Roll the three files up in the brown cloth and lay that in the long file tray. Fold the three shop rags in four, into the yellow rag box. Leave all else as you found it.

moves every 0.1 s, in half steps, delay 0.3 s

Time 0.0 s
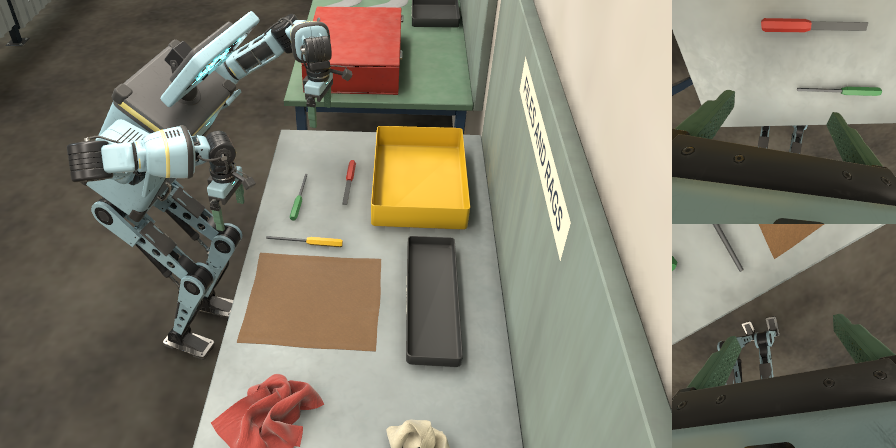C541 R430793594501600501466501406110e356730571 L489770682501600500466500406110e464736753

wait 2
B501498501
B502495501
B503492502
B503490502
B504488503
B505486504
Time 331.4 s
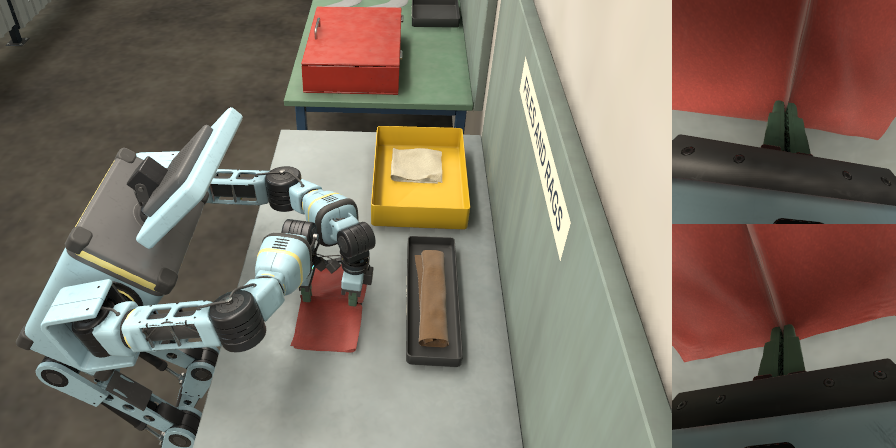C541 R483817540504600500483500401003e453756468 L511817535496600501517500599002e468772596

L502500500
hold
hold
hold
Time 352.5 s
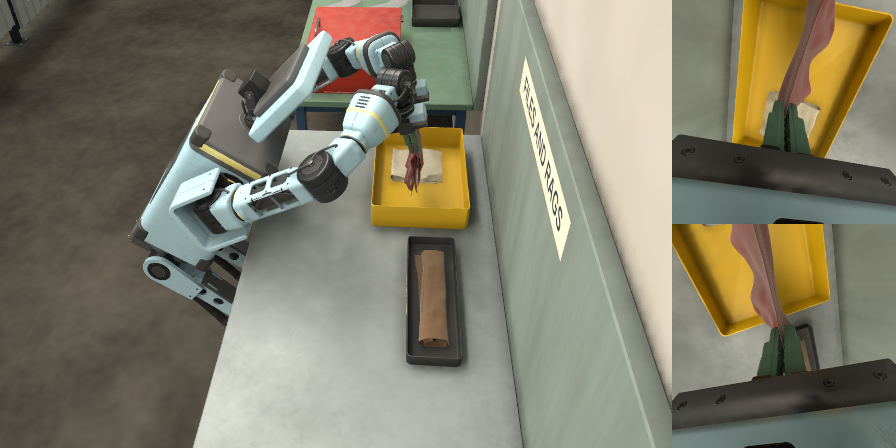C541 R555761621528596504595472488004e495740565 L558761649526596490404527508003e509739716

hold
hold
hold
R539512502498500492500 L540512504498500492500
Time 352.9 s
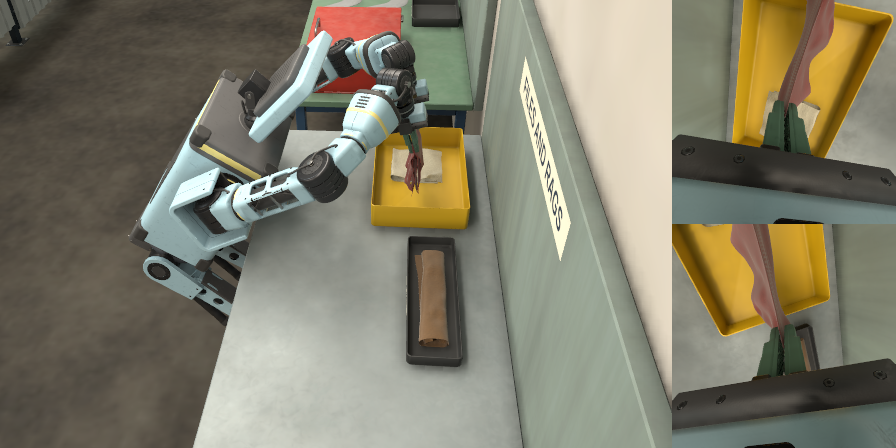C541 R555761621528596504595472488004e495740565 L558761649526596490404527508003e509739716

R579524505499500486500 L579524505499498486500
R590530507499500484500 L590532507499498484500
R583528504498500482500 L581530505500498482500
R570528503498500480500 L569528505500496480500e507516496
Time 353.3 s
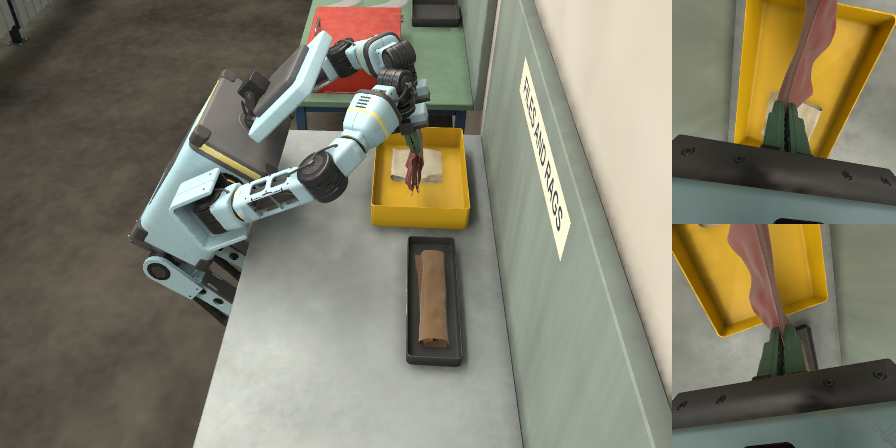C541 R561762621532595503594469488004e496742568 L563762649530595490405531508003e510742714

R562528501500500480500e508516510 L561528505498496480500e507512505
R552528503500500480500 L552528505498498480500
R542528503498500482500 L544530503498498482500
R529530502498500482500 L529530502498498482500
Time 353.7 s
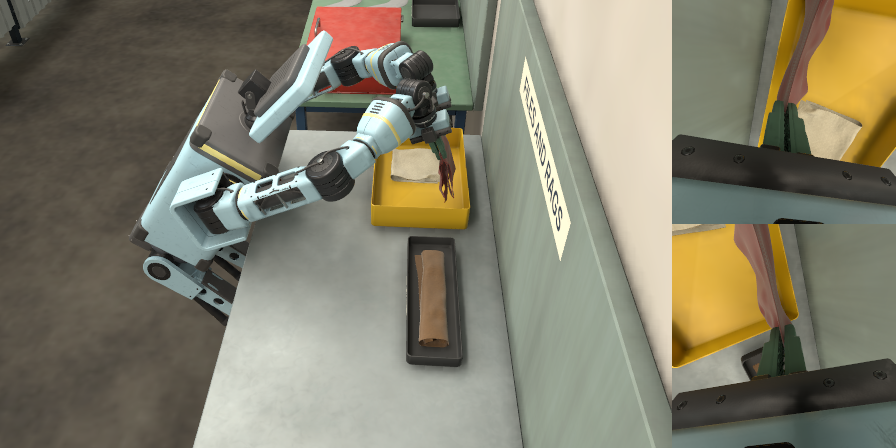C541 R578769622543590502590457489004e499746573 L580769650542590490410543506003e513746713

R518530500499500484500 L517530502498498482500
R506532499 L506532501500498492500
R498534498500500500500 L498534500
R494534499501500504500 L492534502501500504500
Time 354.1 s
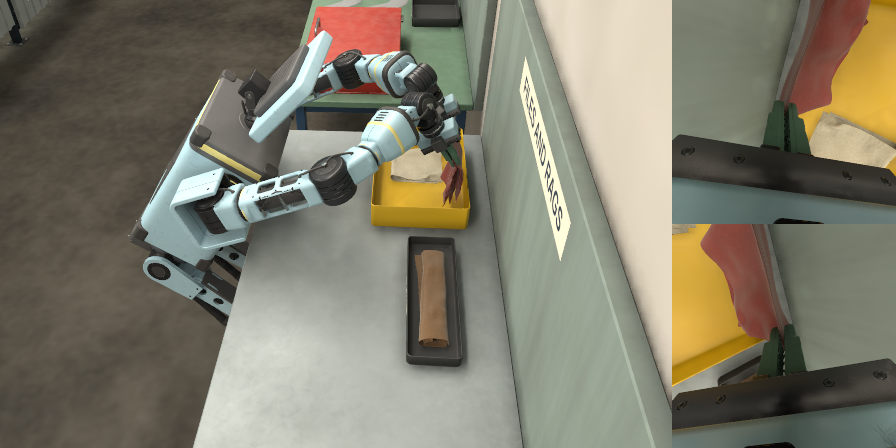C541 R586775622555583501583445489004e501750571 L589775650554583489416555504003e514750717

R488532501501500504500 L488532503501500506500
R484526501499500506500 L484526503502500508500
R482520500500500508500 L480520502500500508500
R478516501500500510500e499500494 L478518503500500508500
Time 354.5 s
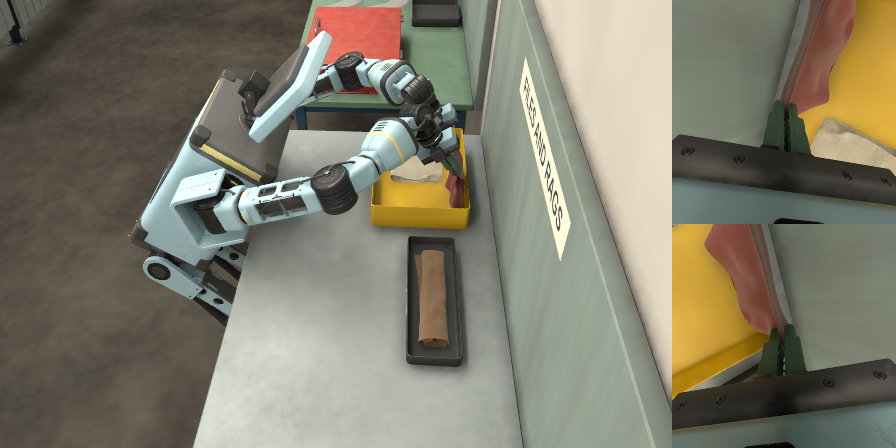C541 R585783622555583501583445489004e501754568 L588782650554583489417555503003e515753719

R474514502500500510500e496496491 L474516502502502510500
R469516501500500508500 L470516503502500510500
R467522501500500510500 L468520503500500510500
R462530502501498514500 L462532504501500514500
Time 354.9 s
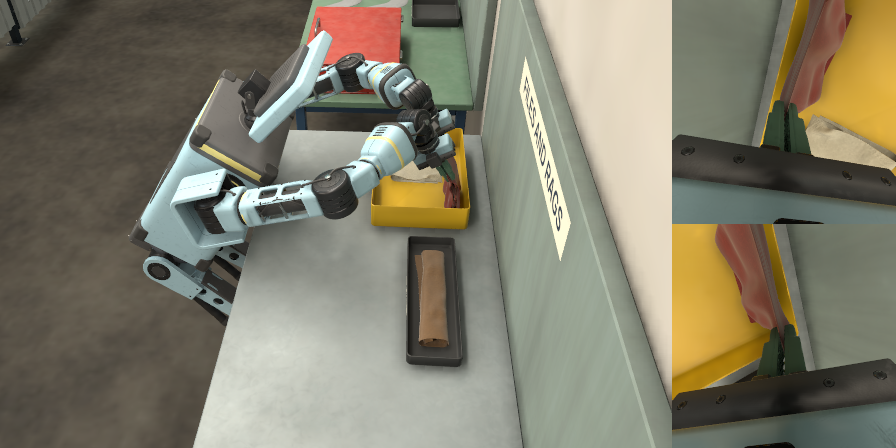C541 R581787623550587502586450489004e501754566 L583787651549586489413550504003e515754721

R456540504502498518500 L456542504502502518500e499508515
R449550503502500520500 L450550505502502520500
R447554501503500522500 L446552504502502520500
R447554503500498520500 L446556504502500520500
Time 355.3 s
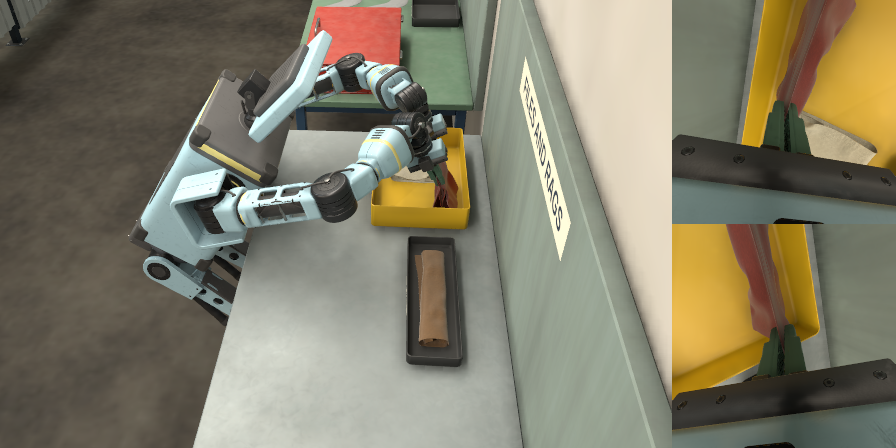C541 R573793623542591503590458489004e501756563 L575793652541591490409541505003e515756724

R447556503500498520500e501520487 L448556505502500520500
R449552503500498518500e499516486 L450552505502502520500
R453548502502498518500 L454548504502502518500
R460540503501500514500 L460542503501500514500
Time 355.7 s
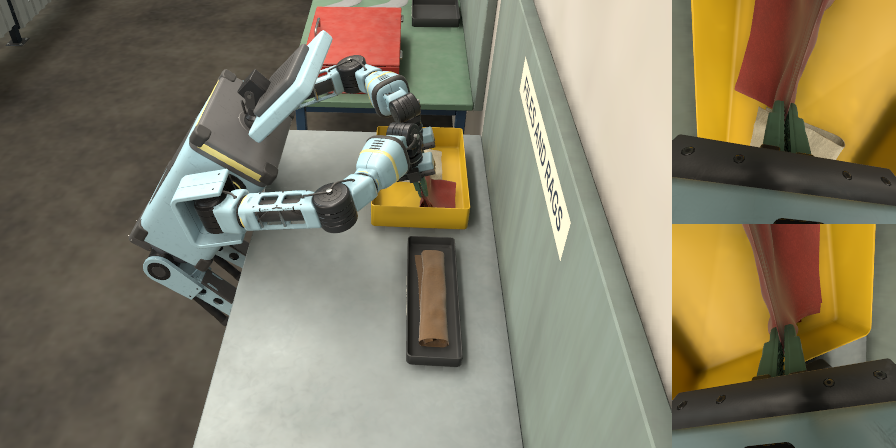C541 R561805624528596504596472490004e502762559 L564805653527596491404528506003e516761727

R467534501500500508500 L468534503500500508500e499512513
R474526502 L474526504501500506500e499504506
R478520501501500504500 L478520503501500504500
R488512501501500504500 L486516501501500504500
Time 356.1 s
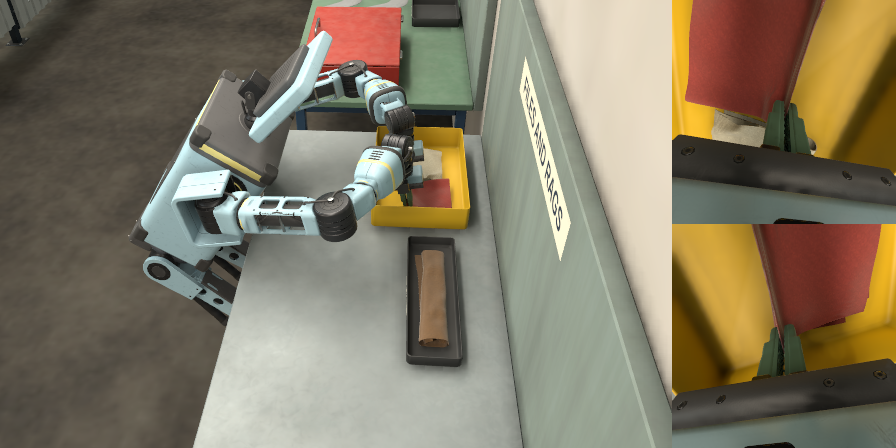C541 R552814625517598505598483490004e502766557 L554815653516598492402516507003e516765730

hold
hold
hold
R500500500500500502500 L500502502501500504500
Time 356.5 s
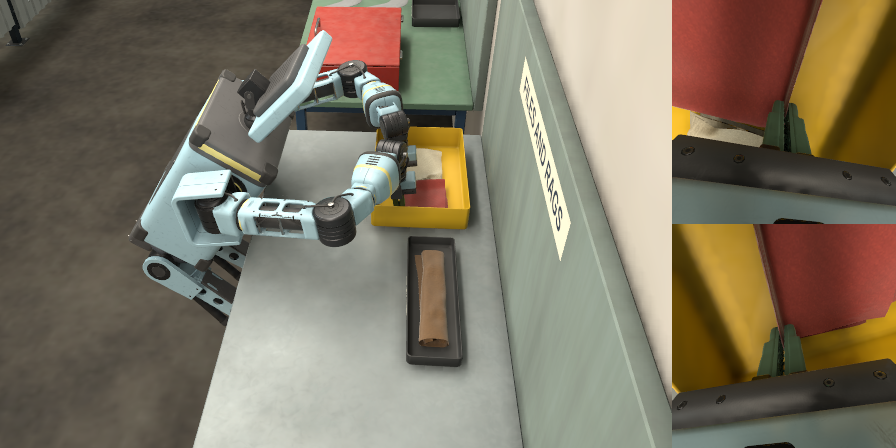C541 R548818625515599506598485490004e501767556 L551817654514599492401515508003e516766731

R500496500501500504510 L500500502499500506510
R502496500499500506505 L500498500499500504506
R500494500499500504506 L500498500501500504510
L500494498
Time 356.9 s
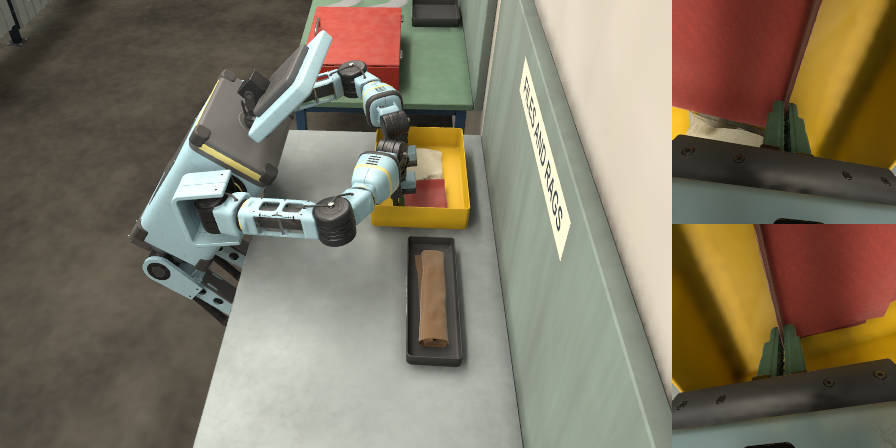C541 R548817625514599506599487490010e501767556 L551817654512599492401513508005e516766731

R496494501500498502509 L498494498500500502508
R492496502501498504500 L492494500499500504500
R486496501501500504500 L486494501499502504500
R480496500501500504500 L480496502501502504500
